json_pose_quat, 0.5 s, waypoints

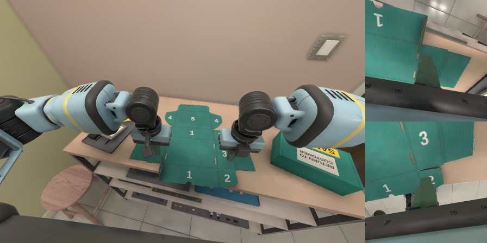R 420 -136 96, 1 0 -100, -1 -100 0, 0. L 419 125 94, 1 -1 -100, 1 100 -1, 0. Base. Head 6 44. Camera 187 8 481, 71 7 -70, 10 -99 0
{"right": {"position": [0.420, -0.136, 0.096], "rotation": [0.001, -1.000, 0.005, -0.003], "gripper": 0.000}, "left": {"position": [0.419, 0.125, 0.094], "rotation": [0.006, 0.003, 1.000, -0.004], "gripper": 0.000}, "base": [0.000, 0.000, 0.000], "head": [0.100, 0.774]}

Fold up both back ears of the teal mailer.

{"right": {"position": [0.543, -0.173, 0.079], "rotation": [-0.003, -1.000, 0.006, 0.000]}, "left": {"position": [0.546, 0.190, 0.080], "rotation": [0.005, 0.004, 1.000, -0.002]}, "head": [0.100, 0.772]}
